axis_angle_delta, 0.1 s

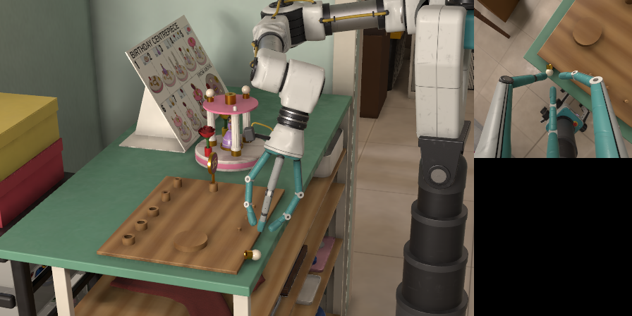R 307 308 68, 17 34 -93, 21 -93 -30, 29, tips 0 -21 199, 18 11 200, -18 11 200. Camera -169 1614 813, 34 -85 -40, -93 -37 -2

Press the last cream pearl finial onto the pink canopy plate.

position: -0.4 1.7 -1.2; rotation: -0.88 -0.09 0.47 1.6; gripper: 2.9; thumb: 0.0 0.0 0.0; index: 0.0 0.0 0.0; middle: 0.0 0.0 0.0
